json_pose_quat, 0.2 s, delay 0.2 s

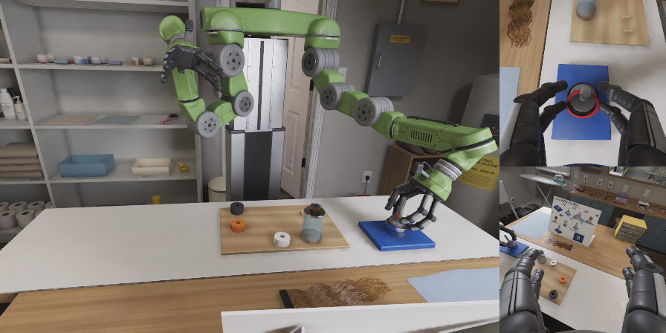R 378 -344 412, 89 11 -45, 19 -97 15, 126, tips 18 -74 147, 18 74 147, -18 74 147, -18 -74 147. L 637 170 70, -12 -56 -82, -98 17 2, 47, tips 18 32 147, 18 -31 147, -18 -34 147, -18 34 147. Base. Camera 1125 -434 468, -88 29 -38, 30 95 3
{"right": {"position": [0.378, -0.344, 0.412], "rotation": [0.014, 0.843, 0.123, 0.524], "gripper": 0.126, "thumb": [0.018, -0.074, 0.147], "index": [0.018, 0.074, 0.147], "middle": [-0.018, 0.074, 0.147], "ring": [-0.018, -0.074, 0.147]}, "left": {"position": [0.637, 0.170, 0.070], "rotation": [0.235, 0.616, -0.729, 0.182], "gripper": 0.047, "thumb": [0.018, 0.032, 0.147], "index": [0.018, -0.031, 0.147], "middle": [-0.018, -0.034, 0.147], "ring": [-0.018, 0.034, 0.147]}, "base": [0.000, 0.000, 0.000]}

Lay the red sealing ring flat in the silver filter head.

{"left": {"position": [0.636, 0.169, 0.070], "rotation": [0.232, 0.616, -0.730, 0.183], "gripper": 0.050, "thumb": [0.018, 0.033, 0.147], "index": [0.018, -0.033, 0.147], "middle": [-0.018, -0.031, 0.146], "ring": [-0.018, 0.032, 0.147]}}
